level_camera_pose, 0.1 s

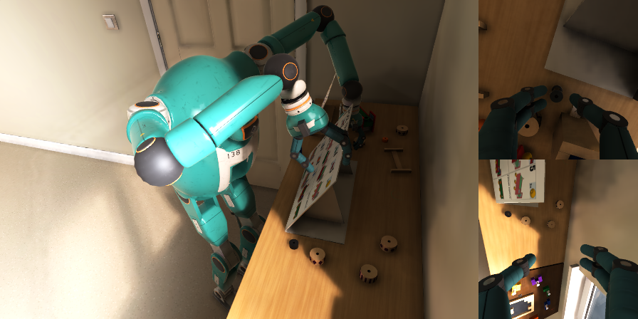R 145 507 598, 40 90 -18, 88 -43 -19, 68, tips 0 -43 145, 12 42 146, -12 41 147. L 350 856 1101, 1 99 -13, -100 2 8, 34, tips 0 26 146, 12 -25 147, -12 -25 146. Base. Camera 907, -7 62 78, 99 11 0
R536627400540590482588457481068t500500500i500500500m500500500 L588714525501599487400502508034t500500500i500500500m500500500 B500500500

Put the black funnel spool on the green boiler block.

L588719525501599488400502508025t500495500i500504500m500505500
